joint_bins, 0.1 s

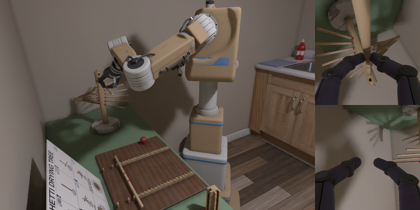R joints -33 12 -5 141 0 -42 -75, 358 -256 285, 89 11 -44, -7 99 11, 19, tips 0 -18 146, 0 17 147. L joints 51 50 -45 116 -66 -34 -16, 493 231 341, 64 -32 -69, 69 64 34, 4, tips 0 11 146, 0 -10 147. Torso joints 683. Base. Camera -72 1108 654, 29 -87 -39, -95 -30 -5

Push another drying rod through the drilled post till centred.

128 128 128 128 128 128 128 39 128 128 128 128 128 128 130 124 127 124 127 127 127 0 128 128 128 128 128 128 128 128 128 128
